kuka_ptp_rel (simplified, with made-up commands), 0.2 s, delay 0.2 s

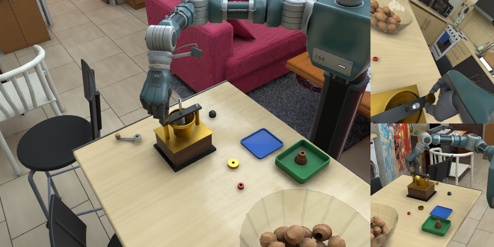R joints 90 53 -80 89 90 -64 0, 623 -190 170, -1 0 -100, 81 59 -1, 8, tips 14 30 124, 15 63 125, 6 44 68, -9 40 61, -21 40 55. Torso joints 677. Camera 1013 424 796, -45 -59 -67, -76 65 -7

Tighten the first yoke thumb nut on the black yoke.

PTP_REL {A1 1.14, A2 -3.65, A3 -1.45, A4 2.12, A5 -10.60, A6 -11.52, A7 25.88}
GRIP(0.0)
SET_middle({middle_x 0.0, middle_y 0.0, middle_z -0.9})
SET_ring({ring_x -0.1, ring_y 0.5, ring_z -1.0})
SET_little({little_x 0.2, little_y -0.2, little_z -1.4})
